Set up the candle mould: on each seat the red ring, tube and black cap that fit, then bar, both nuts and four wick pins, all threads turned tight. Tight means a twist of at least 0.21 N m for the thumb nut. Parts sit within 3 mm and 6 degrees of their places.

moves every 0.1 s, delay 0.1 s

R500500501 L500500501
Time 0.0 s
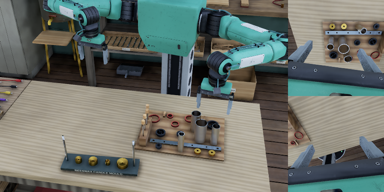C536 R440707601500600500407500537110e387664676 L567722527500600500407500536110e643679579

B500500504
B500500516
B500500532
B500500547
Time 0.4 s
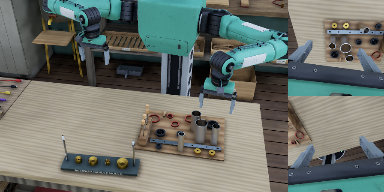C536 R443707598501600500406500534110e387664673 L572722528501600500406500533110e645679581

B500500559
B500500567
B500500572
B500500573
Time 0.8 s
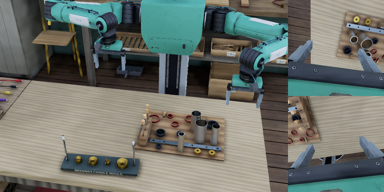C536 R463707583500600501401500517110e394664649 L603723536500600501401500516110e663679600

B500500569
B500500561
B500500550
B500500536
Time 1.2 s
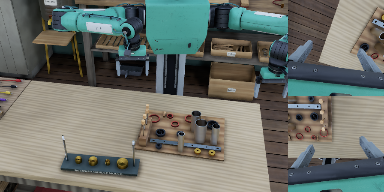C536 R488707570500600501400500498110e408664621 L634723551500600501400500497110e682679626

B500500519
hold
hold
hold
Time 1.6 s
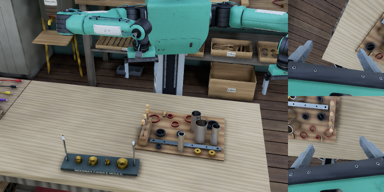C536 R495707568500600501400500493110e414664612 L641723556500600500400500493110e687679636

hold
R501500501500500500460
R504502503500500500460
R510506505500500500460
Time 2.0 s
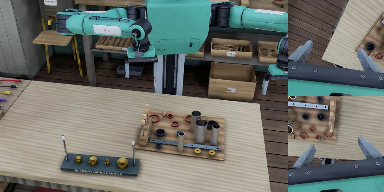C536 R495707568500600501400500493094e414664612 L641723556500600501400500493110e687679635

R518515507500500500480
R525523509
R531531510
R534535511
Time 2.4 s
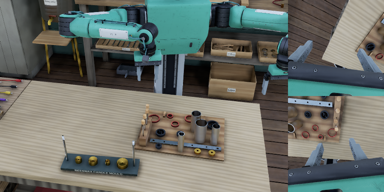C536 R503714571500600501400500493063e418665609 L641723556500600501400500493110e687679635

R535538512e523510480
R534538512e524509481
R534538512e525511481
R534539512e529514480
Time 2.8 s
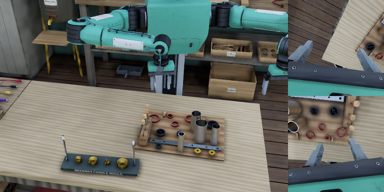C536 R518730575500600501400500493063e427669600 L641723556500600501400500493110e687679635

R534539512
R533539512499500500500
R533539512
R533539511
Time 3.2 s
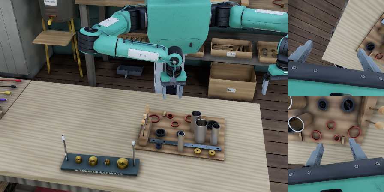C536 R532747580499600500400499493063e440675592 L641723556500600501400500493110e687679635

R533540511e533519486
R532539511
R529537510
R526534510
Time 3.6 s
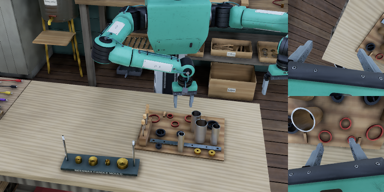C536 R546763584499600500400499493063e454684586 L641723556500600501400500493110e687680635

R521529508
R516524506
R508518503
R503513502
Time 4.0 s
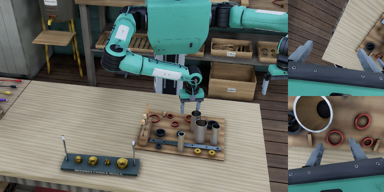C536 R554775587499600500400499493063e465692584 L641723556500600501400500493110e687680635

R500506501
R500502501
hold
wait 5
R499503502500500499500
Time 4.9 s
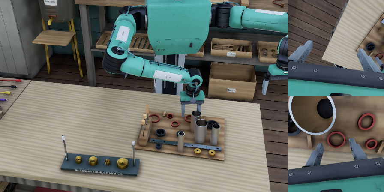C536 R555777587500600500400500493063e466695584 L641723556500600501400500493110e687680635

R498507502
R498512501e501503500
R499514500e501505500
R500513500499500499500
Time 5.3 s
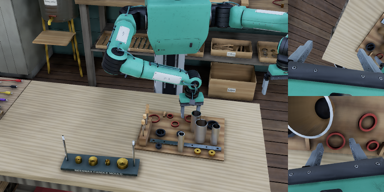C536 R554781587500600500400500493063e466696584 L641722556500600501400500493110e687679635

R499510501
hold
hold
R500500501
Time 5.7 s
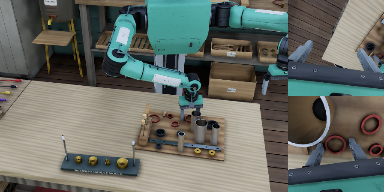C536 R554784587501600500400501493063e466698584 L641723556500600501400500493110e687679635

hold
R500500501500500500460
R500500501500500500460
R499500501500500500460
R499500501500500500490
R499499501500500500490
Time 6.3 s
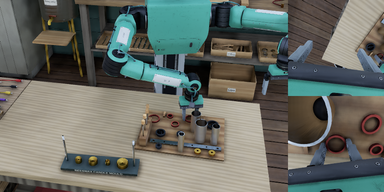C536 R554784587501600500400501493048e466698584 L641723556500600501400500493110e687679635

R500493501500500500490
R499485500
R496473499
R492463497e488477501
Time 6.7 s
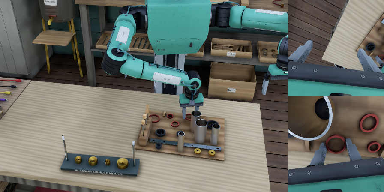C536 R554780587501600500400501493048e466697584 L641723556500600501400500493110e687679635

R485456492e482472503 Le499499499
R477455487e474473506
R469459482e468476509
R464465478
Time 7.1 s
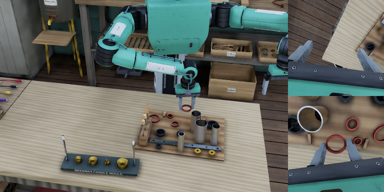C536 R547762583501600499400501493048e458686585 L641723556500600501400500493110e687679635

R461471475
R458476474
R456481473
R455485472e468493516
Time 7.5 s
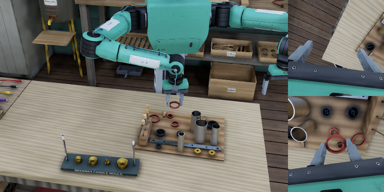C536 R530750572501600500400501493048e442680591 L641723556500600501400500493110e687679635

R454488471e471494516
R453491471500500501500e472498516
R453494472e475502515
R454496471e478502514
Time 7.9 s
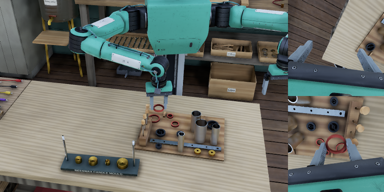C536 R511746560501600500400501493048e429678598 L641722556500600501400500493110e687679635

R453498470e479503514
R453500470e483503512
R453502471e485504511
R454504471e488504509
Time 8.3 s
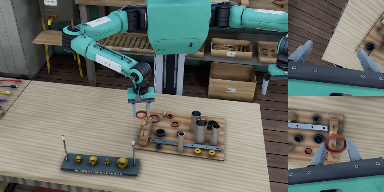C536 R492745547501600500400501493048e420679603 L641723556500600501400500493110e687679635

R454506471
R454508471
R454510471
R455511471
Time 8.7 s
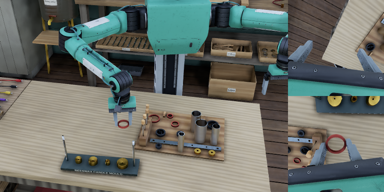C536 R472748534501600501400501493048e415682607 L641722556500600501400500493110e687679635

R456514472e501506499
R456517472
R458521473
R461525475
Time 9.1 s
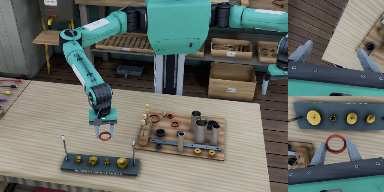C536 R454754522501600501400501493048e415685606 L641722556500600501400500493110e687679635

R469530480
R478532486
R490529493e509514493
R497524498e506509496
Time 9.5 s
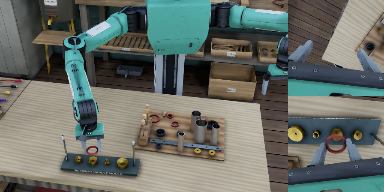C536 R442767514501600500400501493048e419692603 L641722555500600501400500493110e687679635

R501517500
R501512501
R501505501
hold
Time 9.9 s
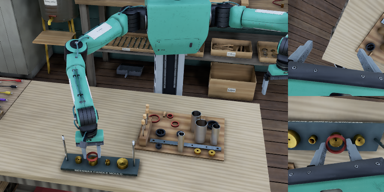C536 R442774514500600500400500493048e421696602 L641722556500600501400500493110e687679635

hold
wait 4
R501500500
hold
R501500501
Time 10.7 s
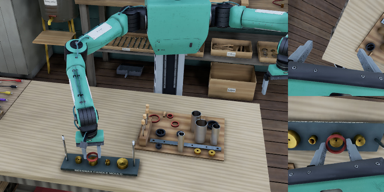C536 R442774514500600500400500493048e421696602 L641722556500600501400500493110e687679635

hold
R500499501
R500501501
R499504502
R499506503499500500500
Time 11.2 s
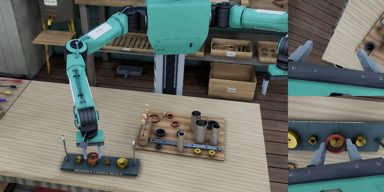C536 R442774514500600500400500493048e421696602 L641722556500600501400500493110e687679635

R499506503
R500506502
R500506501
R500506501
